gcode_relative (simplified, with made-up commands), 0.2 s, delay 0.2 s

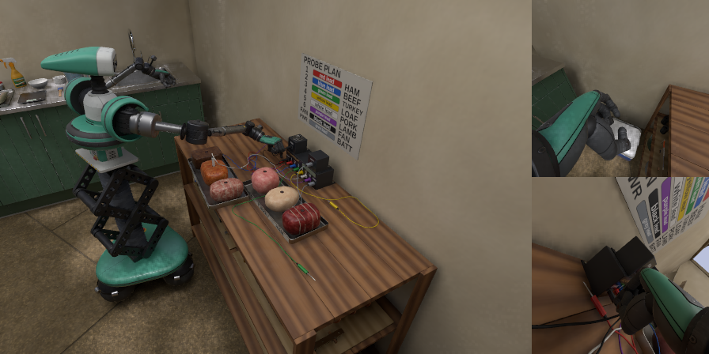R 601 -612 50, 2 -50 -87, 40 -79 46, 0, tips 21 44 80, 18 48 125, 6 43 74, -10 40 66, -23 39 60. L 538 210 244, 17 -57 -81, -94 -33 3, 11, tips 18 -29 106, 17 -66 108, 6 -44 74, -10 -40 66, -22 -40 59. Base. Camera -492 -1502 905, 60 55 -57, 67 -74 0

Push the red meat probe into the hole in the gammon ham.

T1 G91 G1 X1.2 Y-1.1 Z-5.4
T2 G91 G1 X0.0 Y0.0 Z0.0 A0.0 B0.0 C0.0 S11.3
